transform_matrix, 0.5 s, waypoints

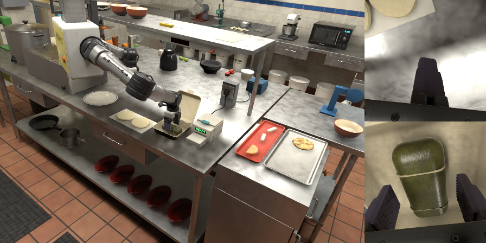R 356 -471 45, 0 0 -100, 92 40 0, 77. L 258 -129 198, 0 0 -100, 17 99 0, 0. Base. Camera -327 -1535 822, 50 70 -51, 84 -54 7
right matrix: -0.403 0.915 0.002 0.356 0.915 0.403 0.002 -0.471 0.001 0.002 -1.000 0.045; gripper: 0.077
left matrix: -0.986 0.169 0.000 0.258 0.169 0.986 0.002 -0.129 0.001 0.002 -1.000 0.198; gripper: 0.000
base: 0.000 0.000 0.000

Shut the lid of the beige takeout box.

right matrix: -0.403 0.915 0.034 0.389 0.915 0.403 0.013 -0.457 -0.002 0.037 -0.999 0.155; gripper: 0.094
left matrix: -0.986 0.169 0.000 0.258 0.169 0.986 0.002 -0.129 0.000 0.002 -1.000 0.198
